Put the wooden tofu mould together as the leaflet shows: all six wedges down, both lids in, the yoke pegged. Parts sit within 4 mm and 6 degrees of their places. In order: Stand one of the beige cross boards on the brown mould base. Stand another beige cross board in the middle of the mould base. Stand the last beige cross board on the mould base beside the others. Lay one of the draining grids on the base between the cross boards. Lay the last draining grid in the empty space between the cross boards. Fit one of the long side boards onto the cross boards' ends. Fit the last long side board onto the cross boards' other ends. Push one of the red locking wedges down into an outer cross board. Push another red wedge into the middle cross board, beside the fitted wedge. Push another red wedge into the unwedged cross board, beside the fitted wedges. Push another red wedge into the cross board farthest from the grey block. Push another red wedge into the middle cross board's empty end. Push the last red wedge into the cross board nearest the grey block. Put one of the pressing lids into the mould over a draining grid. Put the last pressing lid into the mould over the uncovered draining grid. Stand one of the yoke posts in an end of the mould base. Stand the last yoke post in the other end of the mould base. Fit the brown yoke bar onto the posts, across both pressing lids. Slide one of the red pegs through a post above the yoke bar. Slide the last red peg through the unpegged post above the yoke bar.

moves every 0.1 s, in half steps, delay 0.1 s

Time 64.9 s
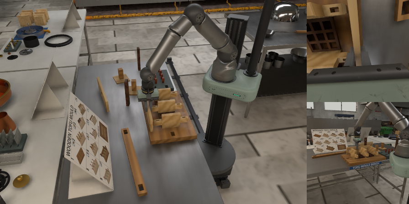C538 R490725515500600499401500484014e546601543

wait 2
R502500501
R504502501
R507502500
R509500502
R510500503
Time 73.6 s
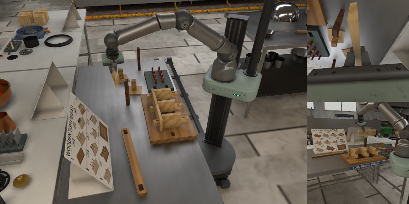C538 R442683552489594532405499469014e535608551

R601444464503504500500
R608454462501504498500
R612466460501504498500
R613474458501504498500
R613482455501504498500
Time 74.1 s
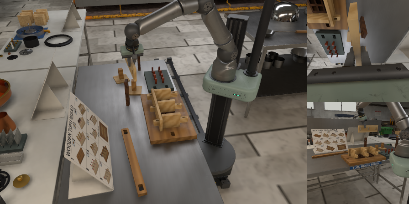C538 R471669543490594533404499473014e559588551

R614490457500504500500
R614498457500504500500
R615506455501504498500
R613516455501504498500
R610526456501504498500
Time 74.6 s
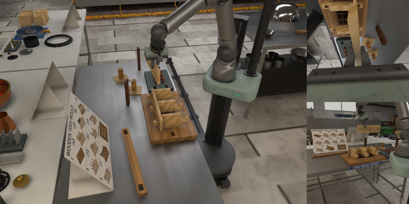C538 R502667531491594533403499477014e579578555

R606542458501504498500
R600556458501504498500
R591570464503504500500
R579582470500504500500
R565596474500504500500
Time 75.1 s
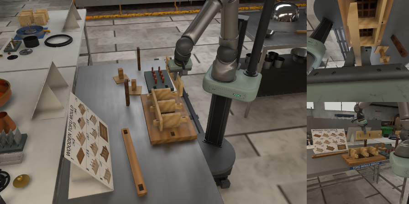C538 R530680521493594534402500481014e587576555

R553606480
R539610485
R527612491500502500500
R516604495
R510590497500502500500
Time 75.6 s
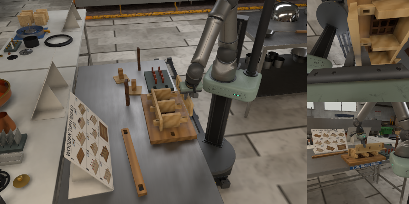C538 R543709516494594534401500483014e581583540

R503564500
R500542500
R500520500
hold
hold
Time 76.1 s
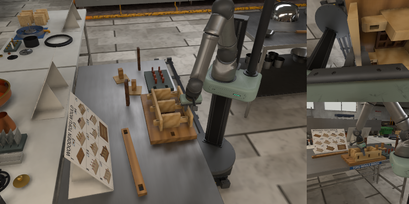C538 R544726515494594533401500484014e575591529

R500496500503500500500
R500498500
R498500499
R497502500
R496502499
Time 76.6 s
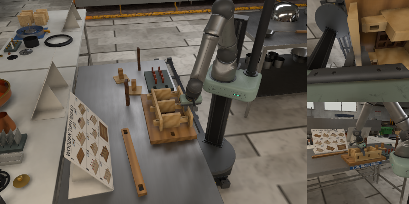C538 R544725515495594534401500484014e575591529

R491500498
R488500499
R490500500
R490498500
R488498499
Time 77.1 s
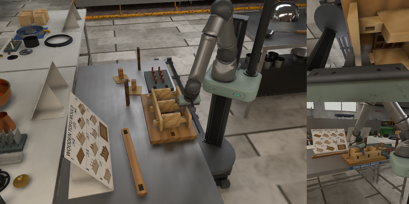C538 R542726515495594534401500484014e574592528

R488500499
R490498497
R491498498
R490498500
R488498499
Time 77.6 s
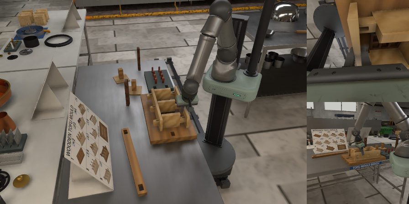C538 R539726515495594534401500484014e572592528

R490498497
R490498497
R488498499502500501500
R488500499
R490500500
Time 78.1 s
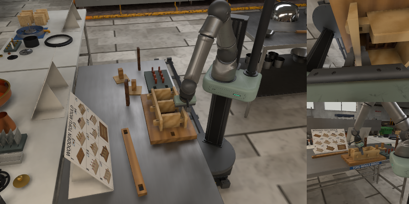C538 R536726514495594534401500484014e571593528

R490498500
R488498499
R490498497
R491498498
R491498498
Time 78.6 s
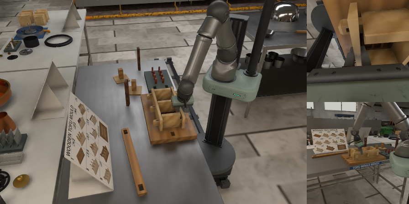C538 R533726514494594534401500484014e570594528

R491498498
hold
R497498500
hold
hold
R499500502500500500516
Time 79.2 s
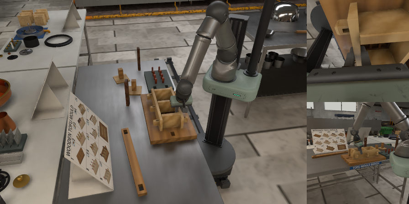C538 R532726513494594534401500484014e569594528

hold
R500500500
hold
hold
hold
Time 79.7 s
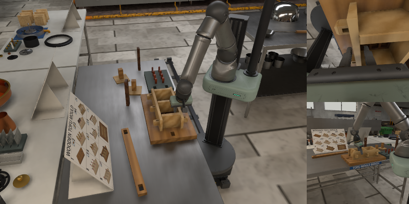C538 R532726513494594534401500484030e569594528

R500478500
R500456500
R502446501
R498448506500504500506
R491454528498512499500
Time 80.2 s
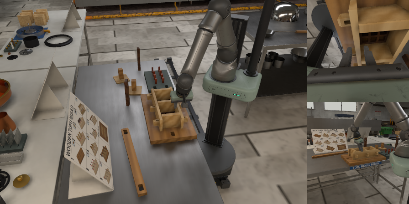C538 R532717514494594534401500484030e572590532

R484464553496518499500
R476476575494528501500
R474486586493536500500
R472494589492540501500
R471498586490542503500
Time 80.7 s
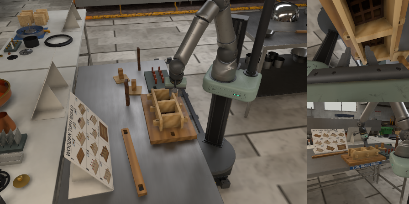C538 R526709531503596529400500509036e573584545

R473502585490546503500
R472502582490546503500
R473504580490548503500
R473506580491548505500
R472506579492548507500
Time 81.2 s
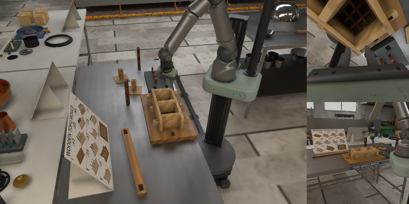C538 R518710554510598517414500551036e569582555

R472506579492548507500
R469508580491548508500
R469510582493548510500
R468510584495546509500
R468512584495544509500
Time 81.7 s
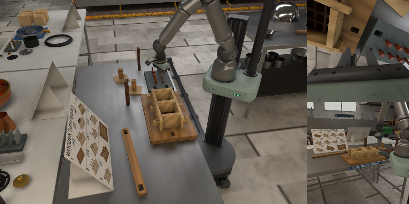C538 R510712577508600505446500584036e563583564

R469516587495542509500
R469520587498538509500
R472528579500532507500
R474530566498524506500
R484528543499516504500
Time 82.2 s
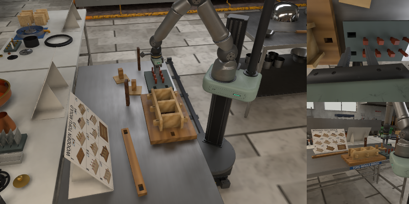C538 R502718599501600500479500598036e553588574

R493524520500510503500
R498516506
hold
hold
hold
R500524500
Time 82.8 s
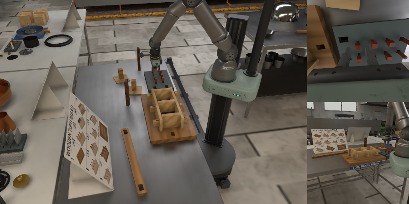C538 R500722603500600500485500599036e548591577

R500546500
R500548500
R501536498
R500520500
hold
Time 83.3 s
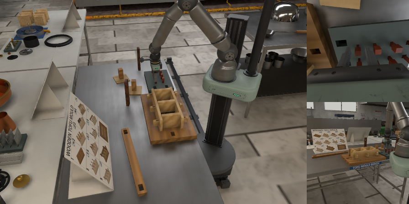C538 R500732603500600500485500599036e542596579

hold
R500500500500500500464
hold
hold
hold
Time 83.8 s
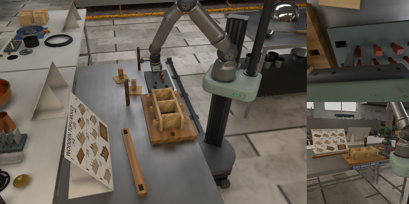C538 R500732603500600500485500599015e541597579

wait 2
R500478500
R501456498
R501448496
R499452492
R493452470
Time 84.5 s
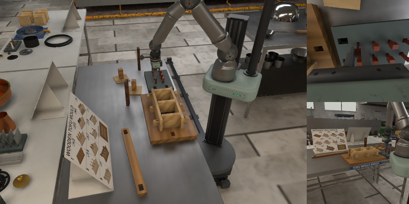C538 R500725603500600500485500599015e546592578

R490450444
R484450419
R482450405
R481450397
R482452395
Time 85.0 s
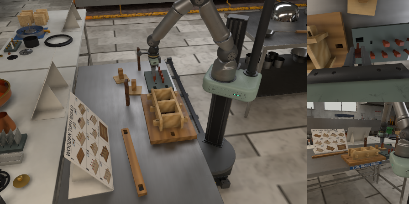C538 R496710583500600500485500599015e558585565

R480458394
R481464397
R482480408
R484498425
R491524453
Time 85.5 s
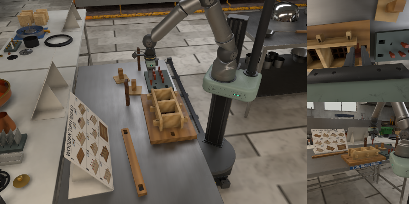C538 R492701558500600501485499599015e562585557

R495544476
R500546493
R500534500
R499518502
hold
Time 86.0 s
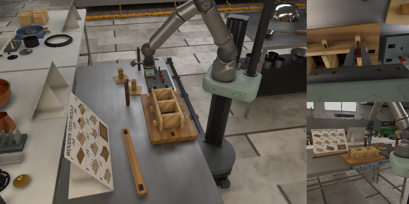C538 R491710552500600500485500599015e557589553

R500500500
hold
hold
R503502500
R504504501
R502506501
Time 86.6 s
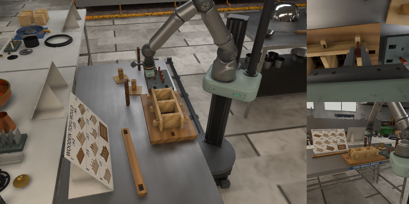C538 R491711552500600500485500599015e556589553

R500510500
R500512500
R500510500
R500510500
R500510500
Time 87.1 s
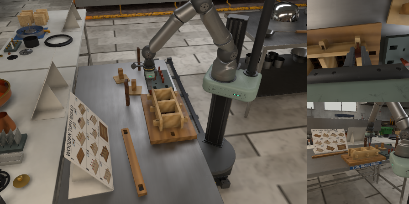C538 R491713552500600500485500599015e555590553

R500510500
R500510500
R500510500
R502510501
R502510501
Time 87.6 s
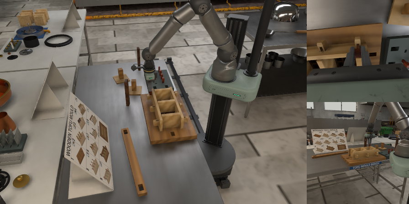C538 R491716552500600500485500599015e553591552

R500510500
R498510499
R500510500
R500510500
R500510500
